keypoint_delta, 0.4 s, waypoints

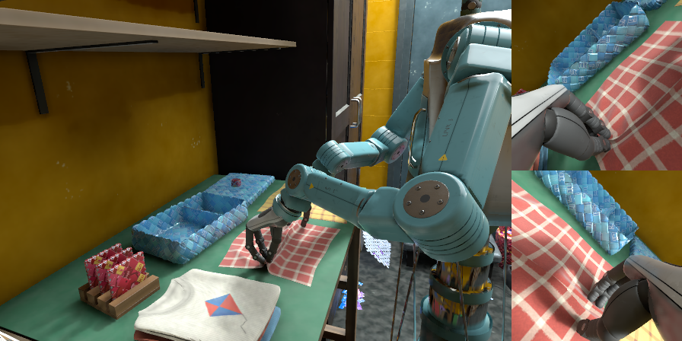R 93 443 917, 0 100 0, -91 0 41, 27, tips 15 22 125, 21 64 125, 4 65 125. L 3 431 716, 0 100 0, 91 0 -41, 0, tips 14 -38 125, 22 -49 125, 4 -51 125. Base. Camera 1258, -1 30 96, 100 5 0

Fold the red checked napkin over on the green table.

R500503501487501506513500495t501509500i500494500m500494500 L500500500t502488496i499507497m500503499
